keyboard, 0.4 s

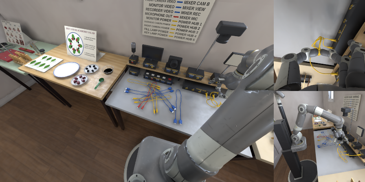R 581 540 403, 6 100 3, 17 -4 98, 4, tips 0 -15 158, 30 98 174, 0 12 161, -30 99 174. Base. Head 16 52. Camera 701, 0 79 62, 100 0 0

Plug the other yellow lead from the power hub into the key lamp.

> d29 w35 i7 q36 l6 x4 thumb 0 1 -1 index 0 -2 1 middle 0 -2 -2 ring 0 -2 1
